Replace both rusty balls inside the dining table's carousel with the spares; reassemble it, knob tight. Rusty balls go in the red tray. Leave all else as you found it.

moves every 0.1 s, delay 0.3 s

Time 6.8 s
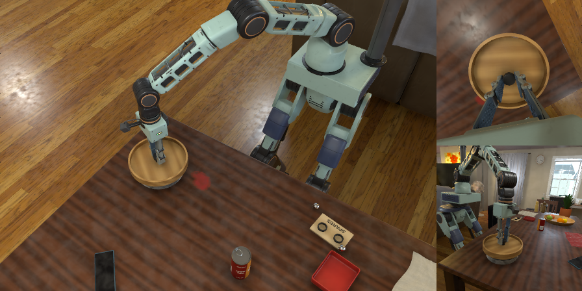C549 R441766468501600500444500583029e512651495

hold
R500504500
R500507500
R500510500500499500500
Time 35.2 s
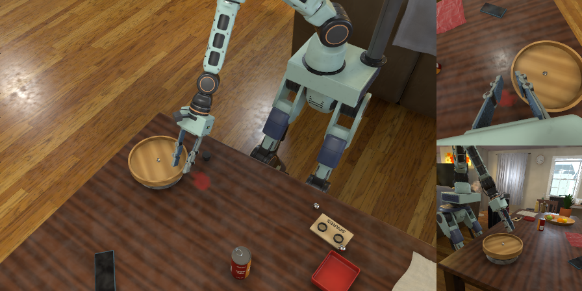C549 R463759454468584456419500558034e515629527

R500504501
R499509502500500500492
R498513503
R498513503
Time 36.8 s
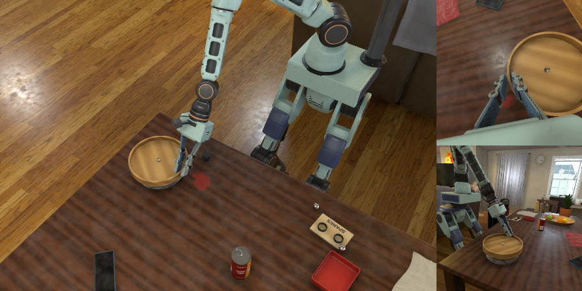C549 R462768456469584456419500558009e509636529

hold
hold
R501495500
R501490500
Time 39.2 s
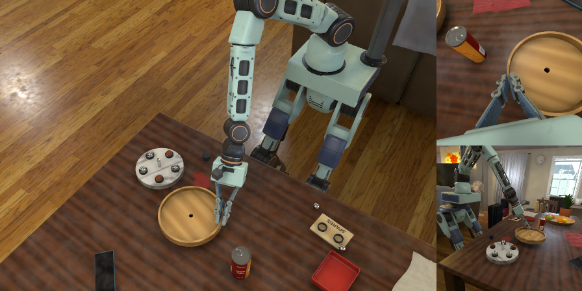C549 R495773412485584448404501528006e517641497

R499505501
R501504500500500501522
R501502500
hold
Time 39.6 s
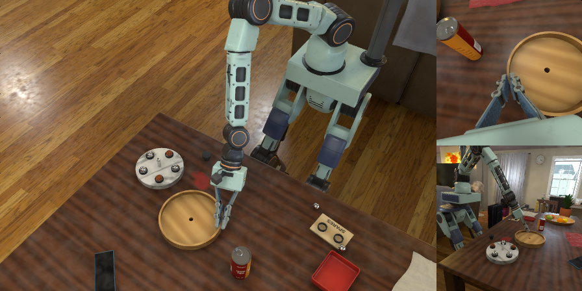C549 R494778412485584447404501529006e514646497

hold
hold
hold
hold
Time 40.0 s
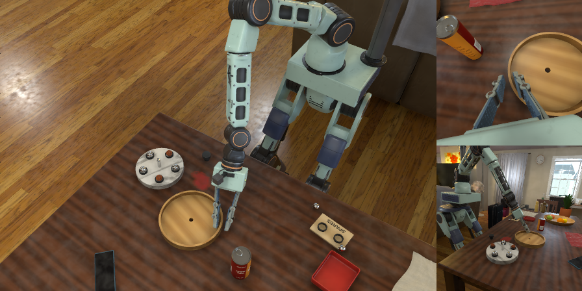C549 R495778412484584447404500529028e514647497

hold
R500496500
R499488501500501499500
R498477501500503499500
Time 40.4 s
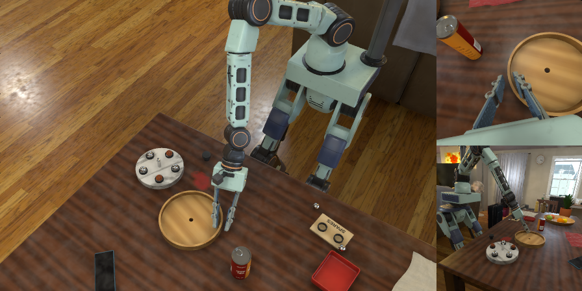C549 R495778412484583447404500529027e514647497

R496469504500504500500
R487466512500506500500
R474467521500510500500
R464477528500511500500
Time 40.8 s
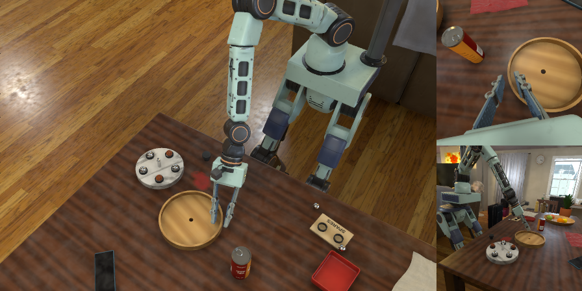C549 R494771412483584448405500531028e516642498

R459487531499512501500
R458495534499512501500
R458498535499511500500
R457500535500511500500
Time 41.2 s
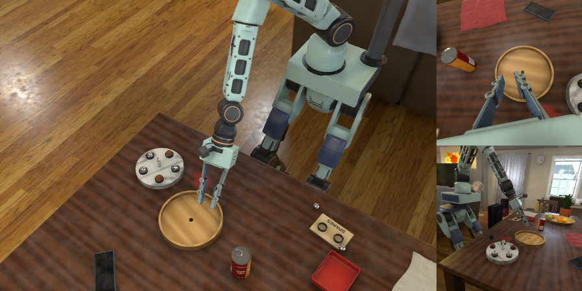C549 R482759422475583450411500545028e522630503

R457501535500512501500
R458502534499512501500
R459504533499512501500
R464508528500511501500
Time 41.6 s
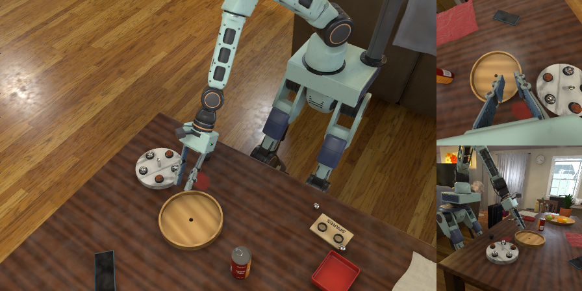C549 R463758438466583455420500560028e518630513

R472513523500510501500
R482515515499508501500
R492514507499506500500e493511497
R497510502e497507493
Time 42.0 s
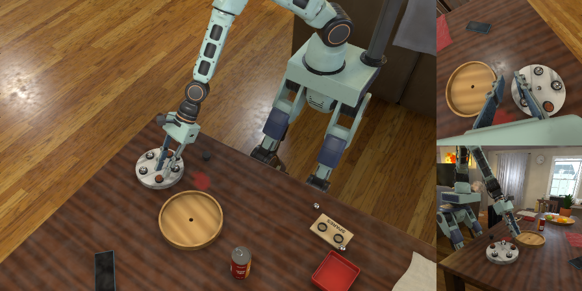C549 R447761452458582461431500573028e513633518

R500507499501502501500e498505496
R500504500e499503498
R500502500500500500500e500501499
hold
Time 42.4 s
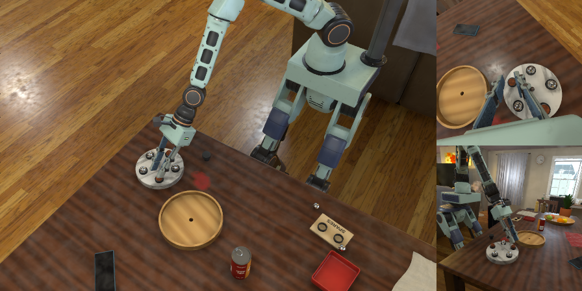C549 R443766455455581463437501578028e510638519

hold
R501504500
R501509500
R500511500
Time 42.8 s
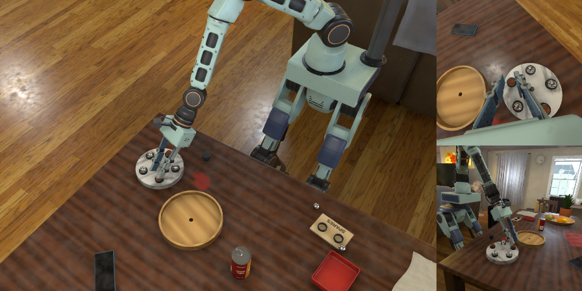C549 R443767455455581463437500578028e510639518

R500510499
R500508500
R500507500
R499505500
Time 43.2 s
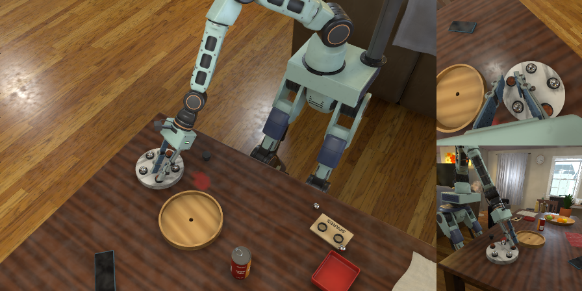C549 R444771455455581464437500578028e508641519

R500504500
hold
hold
R500501501500500500488
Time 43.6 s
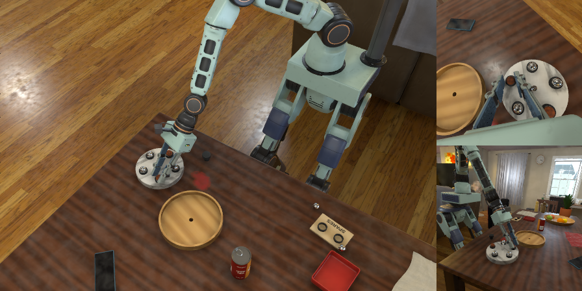C549 R443773454455581464437500578028e506644519

hold
hold
hold
hold
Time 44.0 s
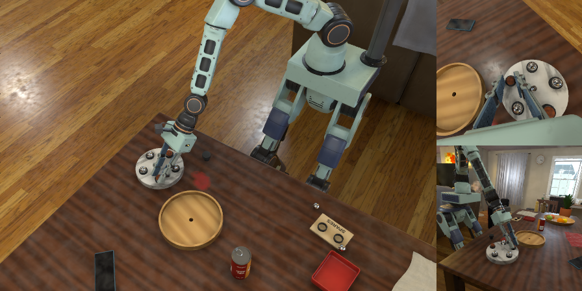C549 R443774455454581463437500578025e506644519

hold
R500501500500500499493
hold
R501501500500500500504
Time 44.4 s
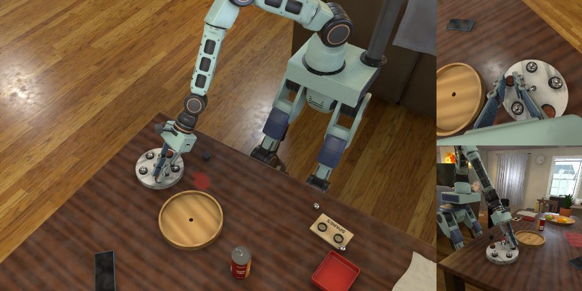C549 R443774455454581463437500578020e506644519

hold
hold
hold
hold
